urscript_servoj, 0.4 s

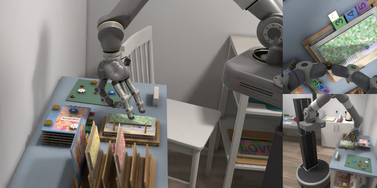R joints -11 49 32 102 -43 51 -136, 474 324 93, -12 0 -99, -99 -1 12, 8, tips 0 -18 158, 30 101 173, 0 13 160, -30 100 173. Torso joints 831. Base. Camera -428 1441 866, 51 -73 -45, -79 -60 7
servoj([-0.1971, 0.8565, 0.5609, 1.7719, -0.7472, 0.8984, -2.3812])
rq_move(242)
set_thumb([0.000, -0.018, 0.158])
set_index([0.030, 0.101, 0.173])
set_middle([0.000, 0.013, 0.160])
set_ring([-0.030, 0.100, 0.173])
set_torso([0.831])
set_base([0.000, 0.000, 0.0000])

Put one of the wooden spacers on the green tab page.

servoj([-0.3038, 0.8492, 0.5987, 1.7673, -0.7443, 0.9396, -2.3288])
rq_move(255)
set_thumb([0.000, -0.014, 0.156])
set_middle([0.000, 0.008, 0.158])
set_ring([-0.030, 0.101, 0.173])
set_base([0.000, 0.000, 0.0003])
